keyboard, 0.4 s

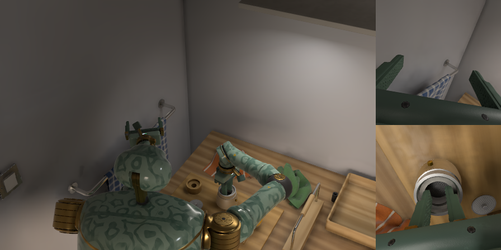R 104 1458 1368, 1 100 0, -65 0 -76, 23. L -213 1114 1403, -12 7 99, 99 -2 12, 110. Base. Camera 1546, -3 63 78, 100 4 0

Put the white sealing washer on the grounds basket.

R> f2 x10
